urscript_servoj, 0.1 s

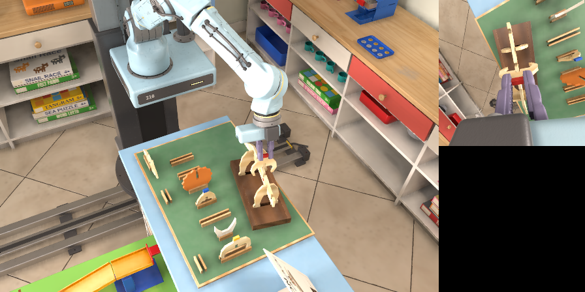R joints 3 47 26 74 -51 57 29, 727 102 209, 32 -7 -94, -20 -98 0, 15. Torso joints 519. Camera 1331 -326 1021, -61 29 -73, 43 90 0
servoj([0.0573, 0.8203, 0.4536, 1.2915, -0.8932, 0.9962, 0.5138])
rq_move(201)
set_torso([0.519])

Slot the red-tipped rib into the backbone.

servoj([0.0476, 0.8473, 0.4474, 1.2963, -0.9161, 0.9589, 0.5652])
rq_move(255)
